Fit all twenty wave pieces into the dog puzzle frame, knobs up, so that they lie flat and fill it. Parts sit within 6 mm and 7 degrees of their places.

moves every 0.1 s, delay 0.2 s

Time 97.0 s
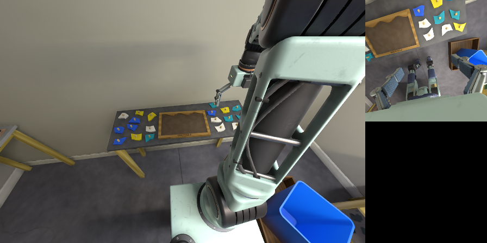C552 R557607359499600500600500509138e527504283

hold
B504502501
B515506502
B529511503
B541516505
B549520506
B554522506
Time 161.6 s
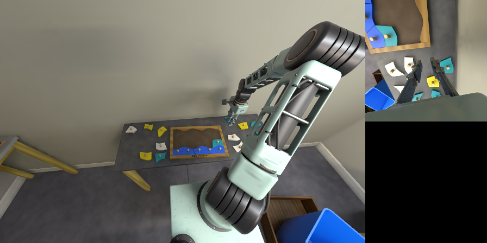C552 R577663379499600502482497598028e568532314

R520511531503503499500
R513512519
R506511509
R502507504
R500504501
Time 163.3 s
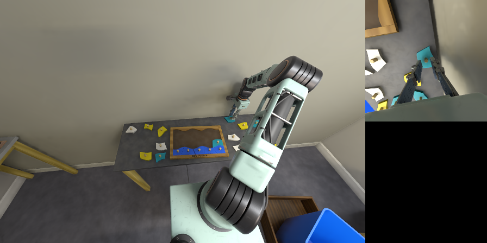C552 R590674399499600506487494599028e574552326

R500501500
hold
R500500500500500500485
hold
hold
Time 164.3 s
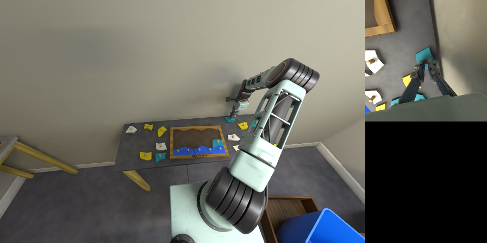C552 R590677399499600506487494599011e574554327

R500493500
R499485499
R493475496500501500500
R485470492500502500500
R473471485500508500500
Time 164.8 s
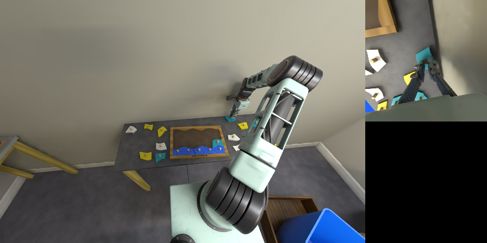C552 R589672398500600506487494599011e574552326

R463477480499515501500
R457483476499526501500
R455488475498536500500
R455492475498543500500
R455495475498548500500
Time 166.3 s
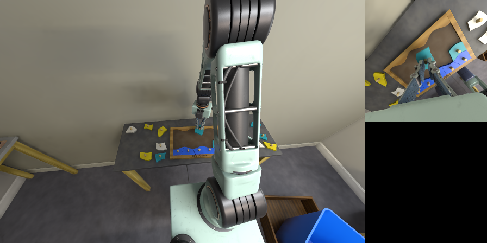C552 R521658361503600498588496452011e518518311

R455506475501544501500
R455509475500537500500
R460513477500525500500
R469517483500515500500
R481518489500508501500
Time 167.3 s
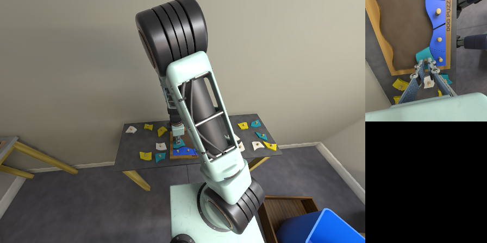C552 R490669344500600497518497402011e492521305

hold
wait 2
R499501501498500499500
R499503501497500499500
R499505501497500499500
R500505500
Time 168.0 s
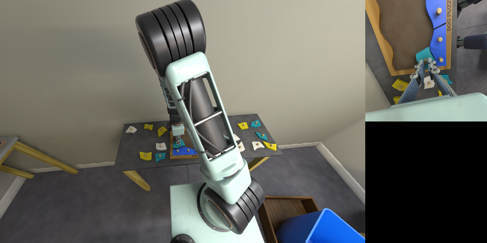C552 R489669344501600496518496402011e492522306

R500505499
R499506497
R499506498
R499504499
R499502499
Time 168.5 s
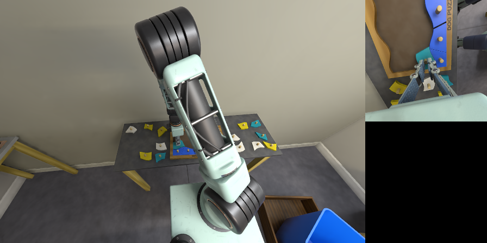C552 R489673344502600494518494402011e491525308

hold
hold
R500501500499500500510
hold
hold
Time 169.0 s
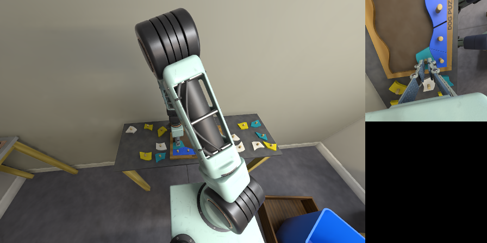C552 R489673344501600494518494402011e490525309

hold
R500496500500500500507
R500490500
R497484498
R493481495501500500500
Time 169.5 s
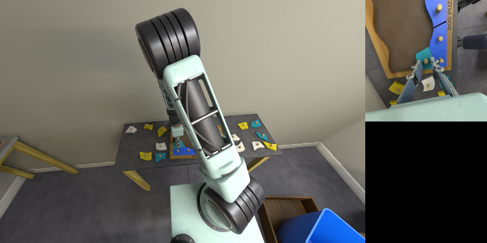C552 R489673344501600493518493402028e491525309

R484482489
R472488481501500500500
R464494474502500500500
R461498472502500500500
R462502474502500500500
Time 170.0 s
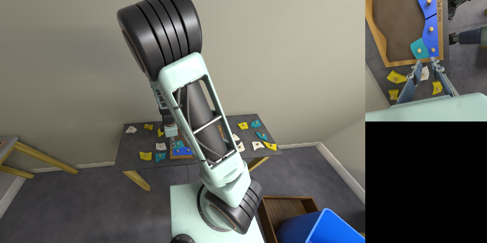C552 R481665339501600495518495402028e489519298

R467507477502500501500
R476510483
R487510490501500501500
R494508496
R498506499
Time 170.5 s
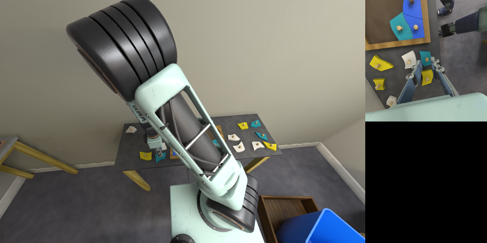C552 R463667326501600499518499402028e480520288

hold
R500501500
hold
hold
hold
hold
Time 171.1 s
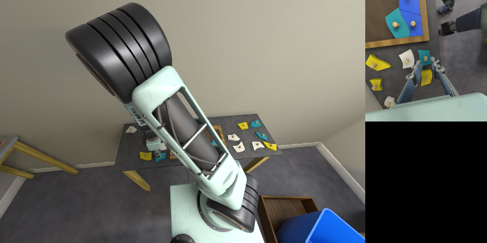C552 R462669325500600499518499402028e478521289

R499504500
R499509500
R499514501
R499515500500500500493
R500512500
R500509500
hold
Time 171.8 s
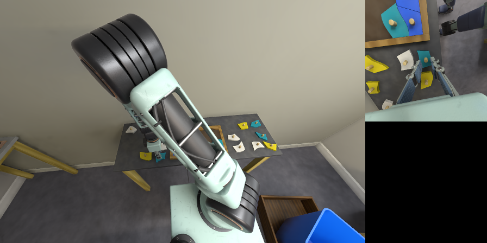C552 R461674325500600499518499402027e476525292

hold
hold
R500500500500500500485
hold
hold
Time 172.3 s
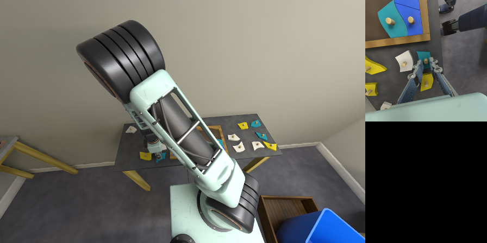C552 R461677325500600500518499402021e475526294

hold
hold
hold
hold
hold
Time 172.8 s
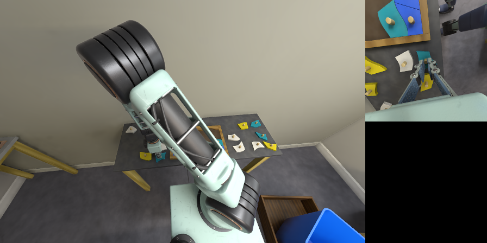C552 R461677325500600500518499402011e475526294

R500493500
R501484500
R507475502500499500500
R515470503500497500500
R525473506500491500500
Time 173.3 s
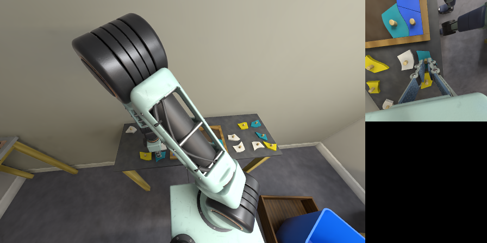C552 R462674325500600500518500402011e477524292

R531480508500483500500
R535486509500471500500
R537490509500461499500
R537493509500455499500
R538496510500452500500
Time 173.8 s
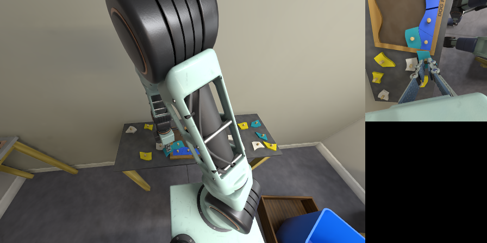C552 R475661328499600500544500410011e492514290

R539497510499450500500
R538498510500450500500
R538499509500450500500
R538500509500450500500
R538501510500450499500
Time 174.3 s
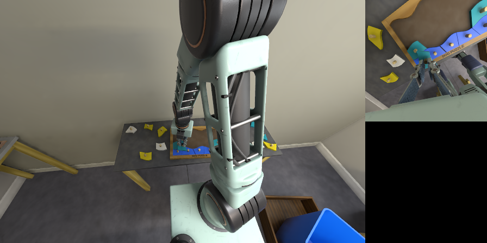C552 R498659334499600500599501487011e509510296

R539501510500451499500
R539502510500450500500
R538503510500451500500
R537505510500456500500
R537507509500462500500
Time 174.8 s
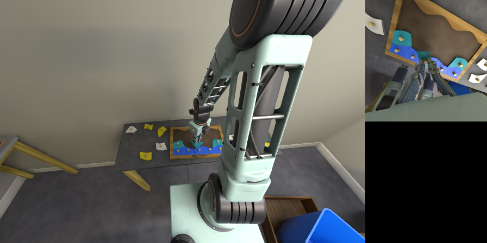C552 R518659339500600500575500566011e527511301

R536511509501473500500
R531516508501483500500
R519517505500492499500
R507515502
R501511500
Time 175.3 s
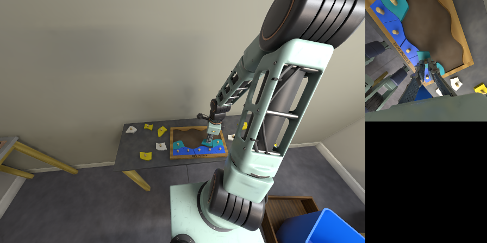C552 R538666343499600500522501597011e543515306

R500506500
hold
hold
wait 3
R501502501
R501504502500499501500
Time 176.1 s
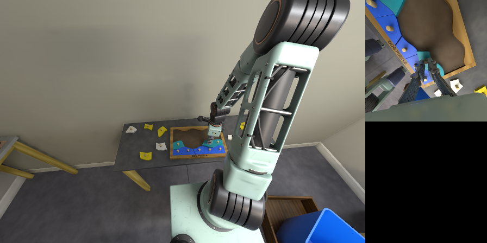C552 R539670344501600500522500598011e543518311

R500505502
R500505501
R501505499
R501506499
R501506498
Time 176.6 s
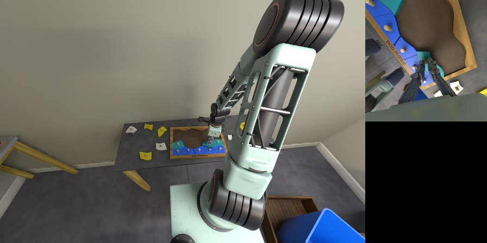C552 R539672344500600500521501598011e544520312

R500504499
R500502500
hold
hold
R500501500500500500510
hold
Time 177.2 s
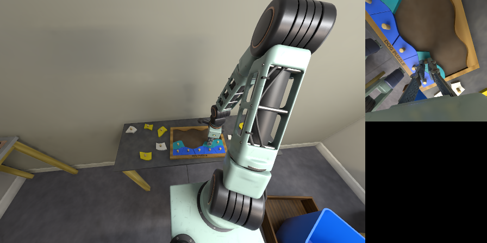C552 R540674344500600500521500598011e544521314

hold
hold
R500496500500500500507
R500489500
R504482500
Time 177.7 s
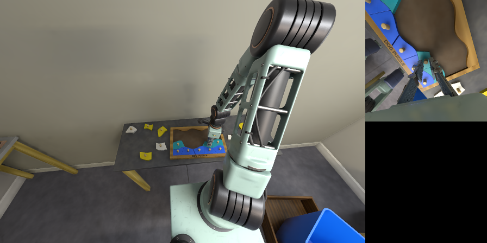C552 R540674344500600500521500598021e544521314

R511479501
R524480504
R538484507
R548489509
R553492510
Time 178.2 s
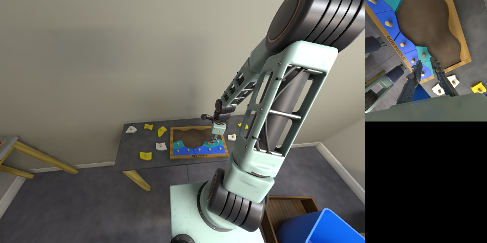C552 R545665345500600500521500598028e548516306

R552496510
R553498510500500499500
R553498509
R554499509
R553500509
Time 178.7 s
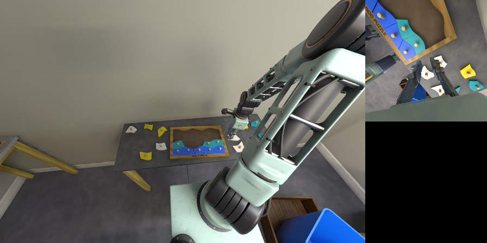C552 R572661349499600500521500598028e563519301

R553501509
R552501509
R552502509
R553504509
R552505509
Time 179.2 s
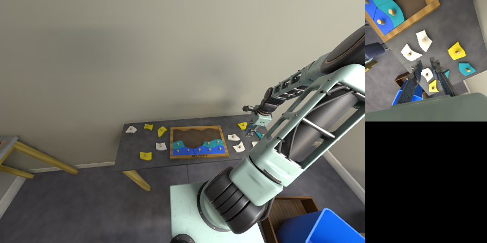C552 R598661353499600499521501598028e577527299

R551507509
R546511508
R536513506
R523514504
R510511502
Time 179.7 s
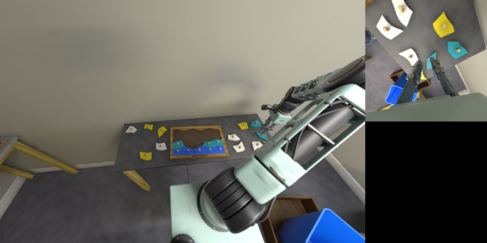C552 R629664358499600499521501598028e590541301

R503507501
R501503500
R500501500
hold
hold
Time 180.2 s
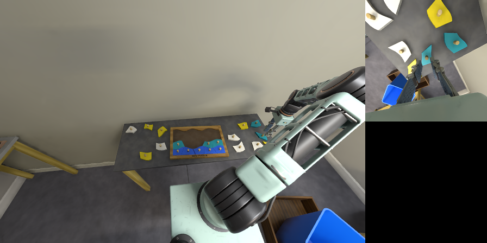C552 R635669359500600500521500598028e594547302

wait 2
R500505501
R499509502
R499513502
R500515502500500500493
R500513501
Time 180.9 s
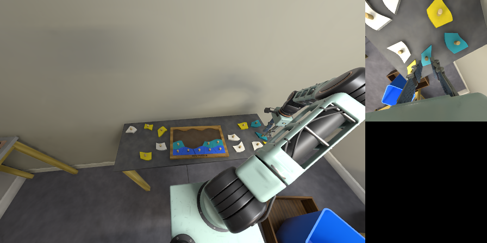C552 R635671360500600500521500598028e594549303

R500509501
hold
R500501500
R500500500500500500486
hold
